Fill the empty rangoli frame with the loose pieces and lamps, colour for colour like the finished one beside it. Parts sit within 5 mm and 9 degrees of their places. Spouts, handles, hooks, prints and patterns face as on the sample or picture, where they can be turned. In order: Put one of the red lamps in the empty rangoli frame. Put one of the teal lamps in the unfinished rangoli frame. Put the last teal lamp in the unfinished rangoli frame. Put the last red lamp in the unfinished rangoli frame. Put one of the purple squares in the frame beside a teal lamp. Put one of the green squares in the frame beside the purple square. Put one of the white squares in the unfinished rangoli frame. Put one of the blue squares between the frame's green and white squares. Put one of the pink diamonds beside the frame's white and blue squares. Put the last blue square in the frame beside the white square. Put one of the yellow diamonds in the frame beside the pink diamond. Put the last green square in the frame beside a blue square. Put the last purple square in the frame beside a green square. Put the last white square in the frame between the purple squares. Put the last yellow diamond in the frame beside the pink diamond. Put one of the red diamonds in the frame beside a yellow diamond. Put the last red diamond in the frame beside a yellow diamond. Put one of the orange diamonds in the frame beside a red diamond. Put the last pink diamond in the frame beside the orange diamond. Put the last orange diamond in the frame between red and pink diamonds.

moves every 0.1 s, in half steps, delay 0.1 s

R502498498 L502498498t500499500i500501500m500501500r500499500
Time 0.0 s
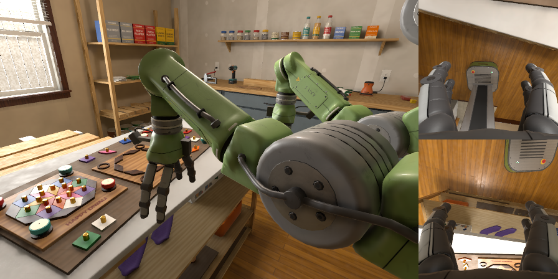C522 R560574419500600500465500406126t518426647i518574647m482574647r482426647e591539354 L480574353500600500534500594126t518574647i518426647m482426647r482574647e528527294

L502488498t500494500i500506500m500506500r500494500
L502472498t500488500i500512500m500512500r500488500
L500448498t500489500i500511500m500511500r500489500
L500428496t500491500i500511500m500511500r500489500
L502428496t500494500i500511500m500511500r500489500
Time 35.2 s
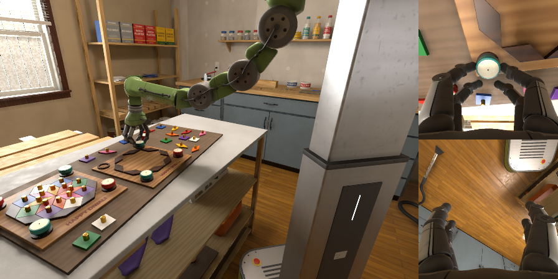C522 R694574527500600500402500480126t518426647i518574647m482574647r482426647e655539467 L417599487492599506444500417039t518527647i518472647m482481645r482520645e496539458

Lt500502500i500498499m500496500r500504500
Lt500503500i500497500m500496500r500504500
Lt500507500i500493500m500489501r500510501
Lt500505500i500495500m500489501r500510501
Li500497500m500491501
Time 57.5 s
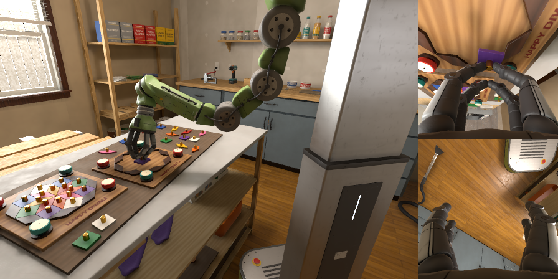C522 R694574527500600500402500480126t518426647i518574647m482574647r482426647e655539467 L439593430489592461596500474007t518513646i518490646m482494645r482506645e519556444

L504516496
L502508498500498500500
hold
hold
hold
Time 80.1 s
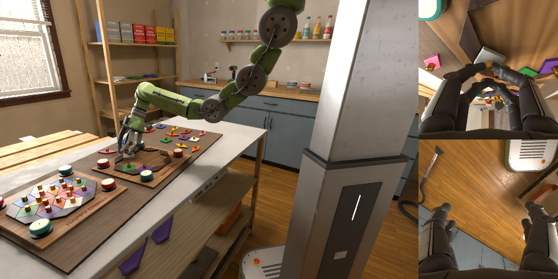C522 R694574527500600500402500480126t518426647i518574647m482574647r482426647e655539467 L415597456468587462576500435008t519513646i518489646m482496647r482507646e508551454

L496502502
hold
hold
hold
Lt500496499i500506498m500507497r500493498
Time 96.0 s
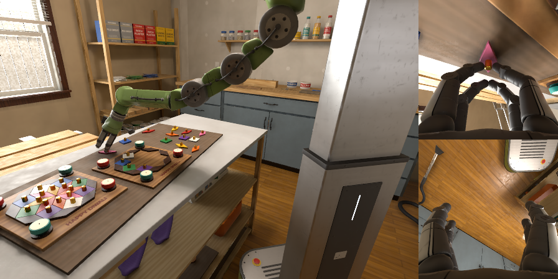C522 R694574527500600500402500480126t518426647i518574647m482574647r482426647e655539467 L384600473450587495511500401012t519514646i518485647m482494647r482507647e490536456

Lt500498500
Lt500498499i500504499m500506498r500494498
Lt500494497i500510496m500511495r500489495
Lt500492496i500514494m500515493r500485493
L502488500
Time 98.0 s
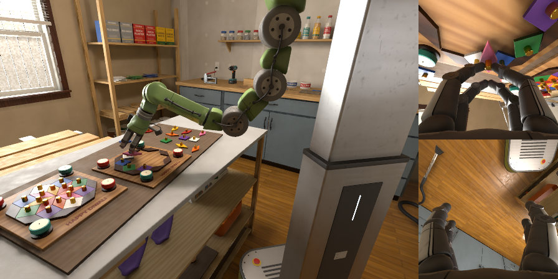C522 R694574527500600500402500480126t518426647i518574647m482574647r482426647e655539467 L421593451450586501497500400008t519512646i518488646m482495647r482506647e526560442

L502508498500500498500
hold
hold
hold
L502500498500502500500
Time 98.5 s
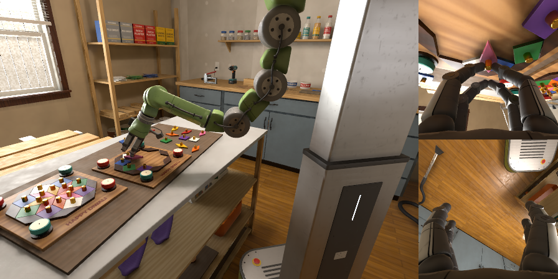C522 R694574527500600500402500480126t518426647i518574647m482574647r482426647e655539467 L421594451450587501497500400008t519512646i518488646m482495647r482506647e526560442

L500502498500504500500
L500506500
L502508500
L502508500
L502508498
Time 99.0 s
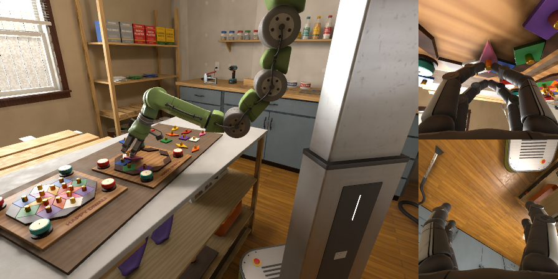C522 R694574527500600500402500480126t518426647i518574647m482574647r482426647e655539467 L421596451450587502495500400008t519512646i518488646m482495647r482506647e527560442

L498506498
L494504498
hold
hold
hold
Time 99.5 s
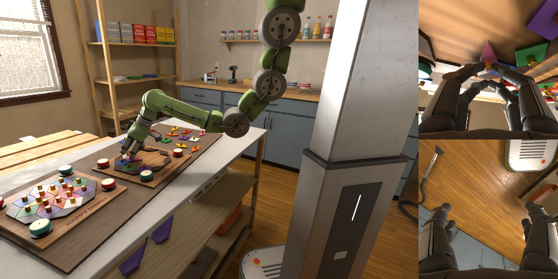C522 R694574527500600500402500480126t518426647i518574647m482574647r482426647e655539467 L420598451450587502495500400008t519512646i518488646m482495647r482506647e526560442

Lt500496499i500506498m500507497r500493497
Lt500501500i500501500m500501500r500499500
Li500499500m500499500r500501500
Lt500501500i500498500m500498500r500502500
Lt500502499i500498499m500498499r500502499
Lt500503500i500497500m500498500r500502500
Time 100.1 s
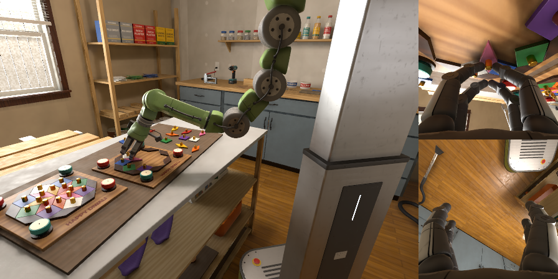C522 R694574527500600500402500480126t518426647i518574647m482574647r482426647e655539467 L420598451450587502495500400012t519514646i518486646m482492647r482508647e526560442

Lt500506500i500494500m500490500r500510500
Lt500504500i500496500m500490500r500510500
Lt500501501i500498501
hold
L500496498i500501500
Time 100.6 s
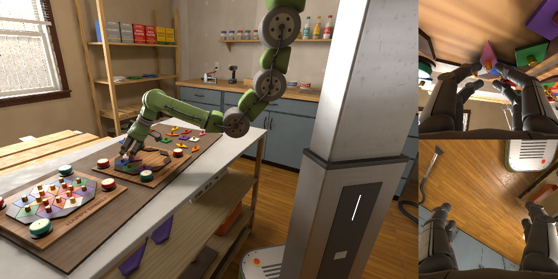C522 R694574527500600500402500480126t518426647i518574647m482574647r482426647e655539467 L420598451450587502495500400021t519519647i518481647m482483647r482518647e526560442

L500490498
L500480500
L500472502
L495468514500502502500
L485472533
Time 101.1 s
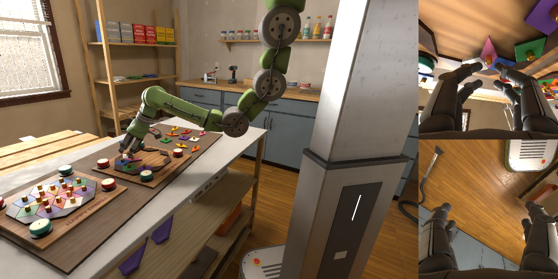C522 R694574527500600500402500480126t518426647i518574647m482574647r482426647e655539467 L420593452450587502495500400020t519518647i518482646m482482647r482518647e524559442

L474482555500504500500
L463492578
L454496592500506500500
L451498600500506500500
L451498602502506500500
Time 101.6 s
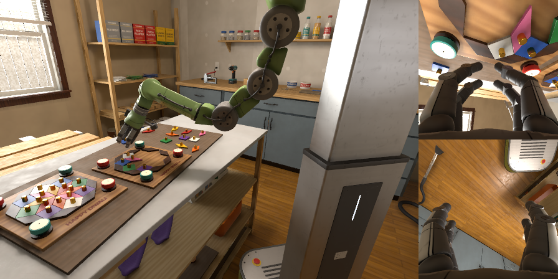C522 R694574527500600500402500480126t518426647i518574647m482574647r482426647e655539467 L410590471450587504491499400020t519518647i518482646m482482647r482518647e512553450

L451496602502508500500
L452498598502508502500
L454500594502506502500
L462506582500504502500
L471510563500504502500
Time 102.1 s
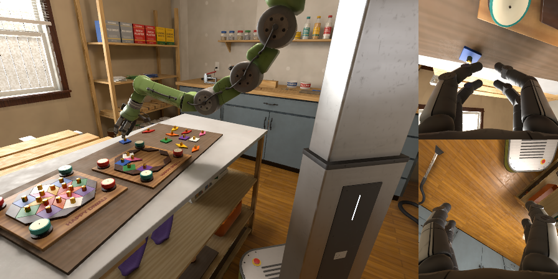C522 R694574527500600500402500480126t518426647i518574647m482574647r482426647e655539467 L396591500451587507485499401020t519518647i518482646m482482647r482518647e497540464

L484514539
L493508516502502500500
L500504504
hold
hold
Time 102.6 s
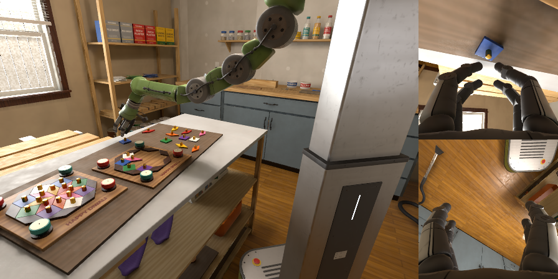C522 R694574527500600500402500480126t518426647i518574647m482574647r482426647e655539467 L393594506451587508484500401020t519518647i518482646m482482647r482518647e494535467

L502498498
hold
L502502498
L502508498
L502516498
L502524498
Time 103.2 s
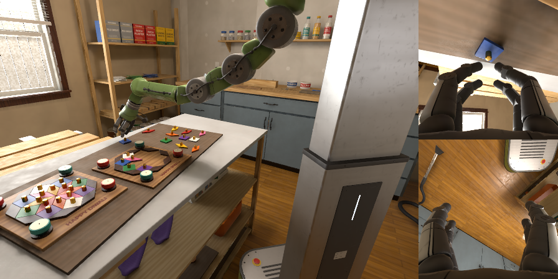C522 R694574527500600500402500480126t518426647i518574647m482574647r482426647e655539467 L393595506451587508484500401020t519518647i518482646m482482647r482518647e493535467

L502524498
L502516500
L502506500
hold
L504498498
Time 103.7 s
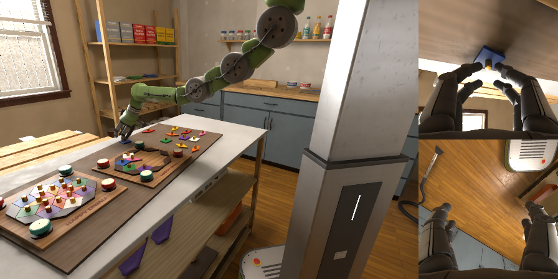C522 R694574527500600500402500480126t518426647i518574647m482574647r482426647e655539467 L393600506451587508484500401020t519518647i518482646m482482647r482518647e493534468

hold
hold
Lt500494499i500505500m500505500r500495500
hold
Lt500494500m500505500r500495500
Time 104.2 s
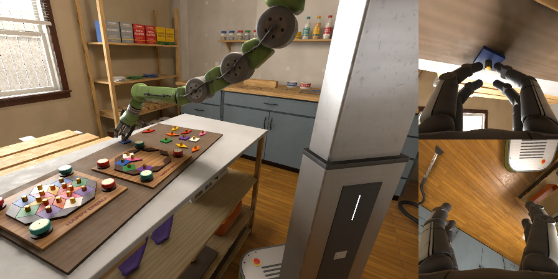C522 R694574527500600500402500480126t518426647i518574647m482574647r482426647e655539467 L393600506451587508484500401012t519514646i518485646m482485647r482515647e493535467

Lt500495500i500505500m500505500r500495500
Lt500501500i500501500m500505500r500495500
Li500500499m500505500r500495500
Lm500506500r500495500
L502498498m500506500r500495500
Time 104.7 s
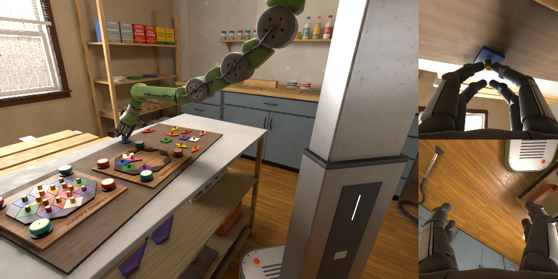C522 R694574527500600500402500480126t518426647i518574647m482574647r482426647e655539467 L393600506451587508484500401012t519514647i518486646m482492647r482509647e493535467

Lt500498500i500503500m500502499r500498499
Lt500494498i500508498m500506496r500493496
Lt500490497i500513496m500511494r500488494
Lt500490496i500514495m500513494r500488494
L502492498
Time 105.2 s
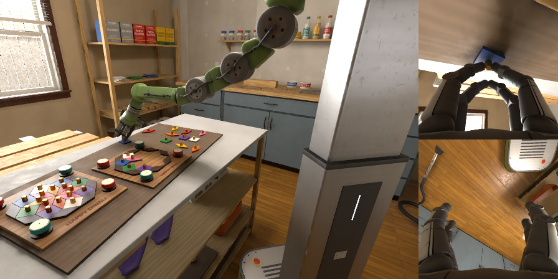C522 R694574527500600500402500480126t518426647i518574647m482574647r482426647e655539467 L393600506451587508484500401008t519512646i518488646m482495646r482506646e493535467

L502482498
L504468496i500513494
L508452494
L517448481500496500500
L530456465500492500500
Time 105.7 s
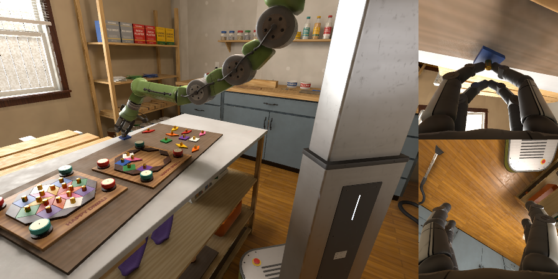C522 R694574527500600500402500480126t518426647i518574647m482574647r482426647e655539467 L395592504451587508485500401007t519512646i518488646m482495646r482506646e496537466

L544472446500490500500
L557486431500486500500
L564496421500484500500
L566498419500484500500
L566498419500482500500
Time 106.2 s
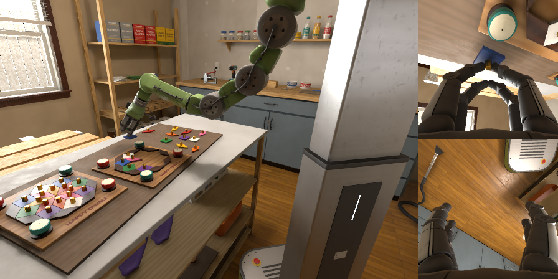C522 R694574527500600500402500480126t518426647i518574647m482574647r482426647e655539467 L409588486450586502497501400007t519512646i518488646m482495646r482506646e510550456

L566500419498482500500
L559504425498484498500
L547508440498488498500
L534518458500492500500
L519526475500494500500
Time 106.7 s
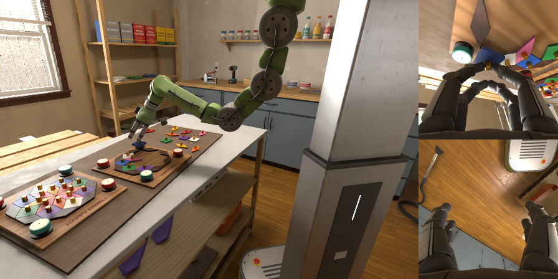C522 R694574527500600500402500480126t518426647i518574647m482574647r482426647e655539467 L423590469450586496509501400007t519512646i518488646m482495646r482506646e524558448

L507528488
L504520496
L502512498
hold
hold
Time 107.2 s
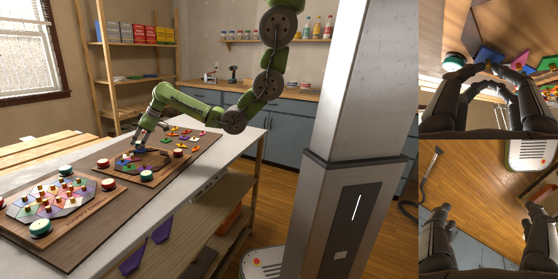C522 R694574528500600500402500480126t518426647i518574647m482574647r482426647e655539467 L424595468450587495510500401007t519512646i518488646m482495646r482506646e526559447

hold
L500498498500504500500
L500500498500508500500
L500504498
L502506498
L502508498
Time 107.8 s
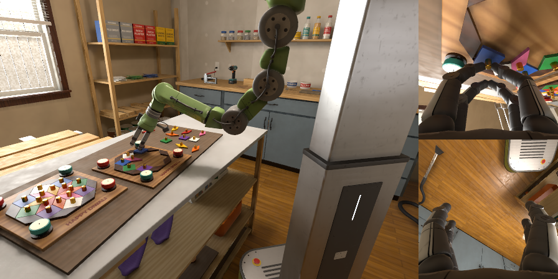C522 R694574527500600500402500480126t518426647i518574647m482574647r482426647e655539467 L424595468450587497507500400007t519512646i518488646m482495646r482506646e526559447

L502508498
L500506502
L498504504
hold
hold
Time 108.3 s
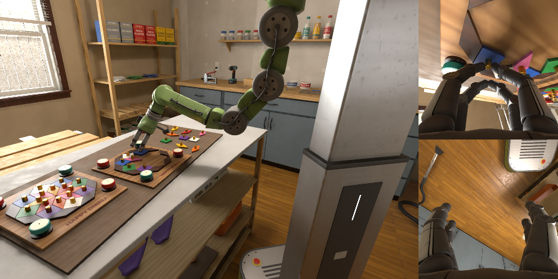C522 R694574527500600500402500480126t518426647i518574647m482574647r482426647e655539467 L423597468450586497507500400007t519512647i518488646m482495646r482506646e526559447

Lt500493497i500509496m500509496r500491496
Lt500498499i500503499m500503499r500497499
Lt500501500i500499500m500499500r500501500
Lt500501500i500499500m500499500r500501500
Lt500502500i500498500m500498500r500502500
Lt500502500i500498500m500498500r500502500
Lt500506500i500495500m500493500r500507500
Lt500504500i500495500m500490500r500509500
Li500497500
Lr500505500
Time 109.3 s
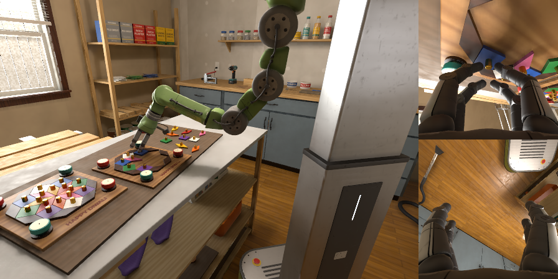C522 R694574527500600500402500480126t518426647i518574647m482574647r482426647e655539467 L423597469450587497507500400021t519519647i518482646m482486646r482515646e526559447

Lm500497500
L500492498
L500486500
L502476502
L504468506500502500500
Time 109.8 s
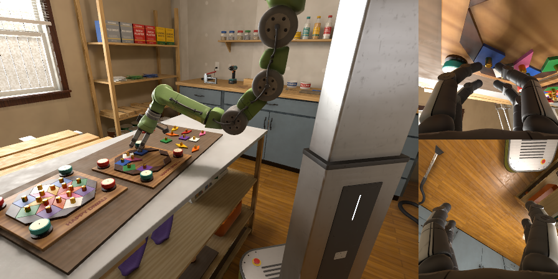C522 R694574527500600500402500480126t518426647i518574647m482574647r482426647e655539467 L423596469450587497507500400021t519519647i518482646m482482646r482518646e526559448

L509470526498506496500
L514476549498510494500
L522486579496516490500
L527496599495520488500
L529498613495524486500
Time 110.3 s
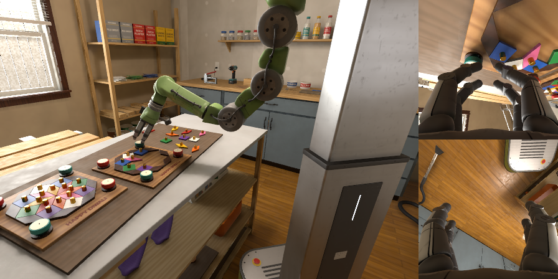C522 R694574527500600500402500480126t518426647i518574647m482574647r482426647e655539467 L428590485455589499495497400021t519519647i518482646m482481646r482518646e522556454

L533498617495524486500
L535498619495526486500
L533500617497526486500
L533498617499526488500
L533498619499526488500
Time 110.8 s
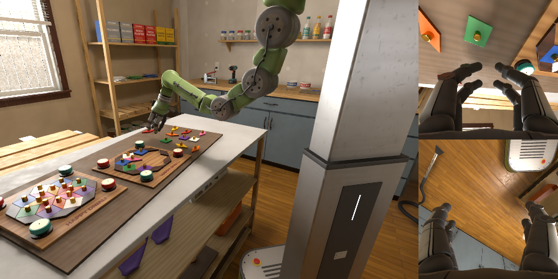C522 R694574528500600500402500480126t518426647i518574647m482574647r482426647e655539467 L436591514466594503474494404021t519519647i518482646m482481646r482518646e516549468

L533500619499526488500
L535500617501526488500
L535504613501526488500
L531506605502524490500
L524510583502520492500
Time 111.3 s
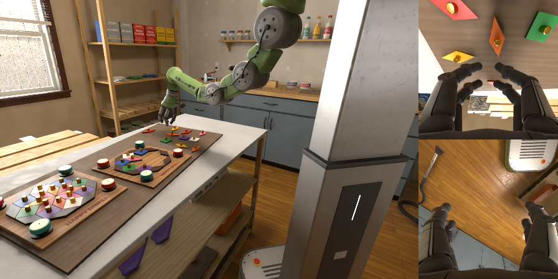C522 R694574528500600500402500480126t518426647i518574647m482574647r482426647e655539467 L445592546478597509452497413021t519519647i518482646m482481646r482518646e511536486

L517514557504514494500
L509512530504508498500
L504508510
L502502500
hold
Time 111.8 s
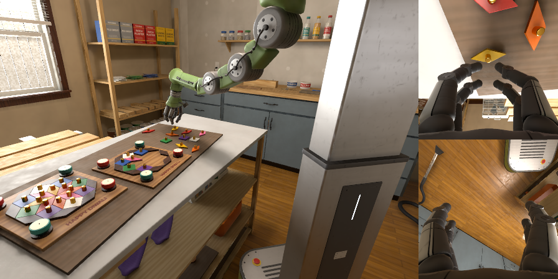C522 R694574527500600500402500480126t518426647i518574647m482574647r482426647e655539467 L448595557482598512444500417021t519519647i518482646m482481646r482518646e509531491

L500498498500500500500
hold
hold
L502506498
L502514498
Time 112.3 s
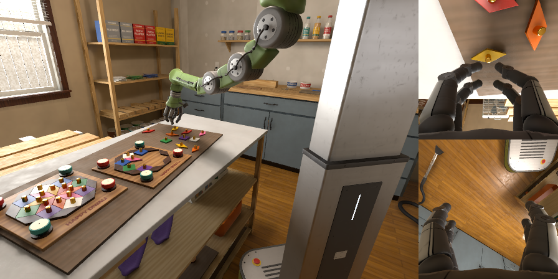C522 R694574528500600500402500480126t518426647i518574647m482574647r482426647e655539467 L448596557482598511444500417021t519519647i518482646m482481646r482518646e509531491

L502520498
L502522498
L502520498
L502512500
hold
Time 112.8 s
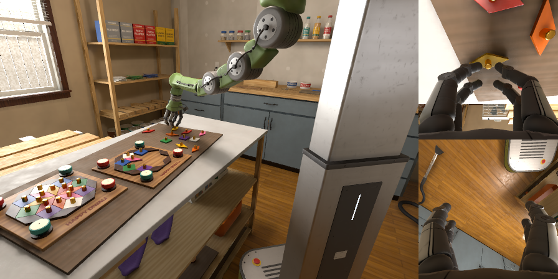C522 R694574527500600500402500480126t518426647i518574647m482574647r482426647e655539467 L448601558482598511444500417021t519519647i518482646m482481646r482518646e509531491

hold
L502498496
hold
Lt500497500i500502501m500502501r500498501
Lt500495500i500504501m500504501r500496501
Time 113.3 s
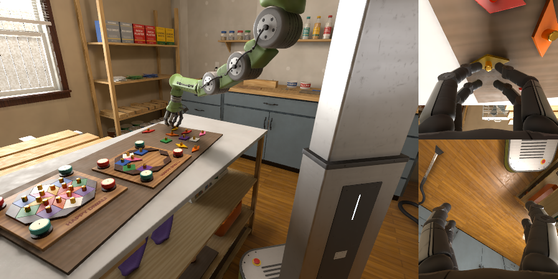C522 R694574527500600500402500480126t518426647i518574647m482574647r482426647e655539467 L448601557482598512444500417021t519519647i518482646m482481646r482518646e509532491

Lt500495500i500505500m500505500r500496500
Lt500495500i500506500m500506500r500494500
Lt500495500i500506500m500506500r500494500
Lt500497500i500503500m500506500r500495500
Lt500500499i500500499m500506499r500494499
